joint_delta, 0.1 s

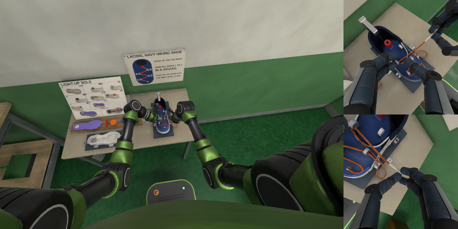R joints -11 6 87 20 -85 46, 580 -110 150, 58 -8 -81, 60 -64 48, 0, tips 0 -7 145, 12 8 146, -12 2 145. L joints -10 12 78 45 -89 33, 591 11 175, 50 -39 -78, -75 -64 -17, 13, tips 0 16 145, 12 -15 147, -12 -15 147. Torso joints 834. Base. Head -8 60. Camera 100 -9 1003, 49 -7 -87, -14 -99 0

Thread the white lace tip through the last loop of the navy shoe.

R516491515502489487500t500506498i500492496m500498499 L499500501500500501499t500500500i500500500m500500500 B500500500
